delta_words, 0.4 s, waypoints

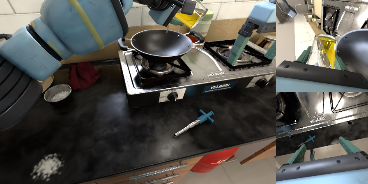R 307 184 319, 1 100 -1, 98 -1 20, 110. L 153 108 453, 74 37 56, -49 87 7, 67. Base. Head -12 45. Camera 1232, 0 71 71, 100 0 0

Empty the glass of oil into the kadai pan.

R right 0 L left 3 up 6 away 5 tipnear 10 ccw 6 tipright 12 close 8 B500500500 E501500
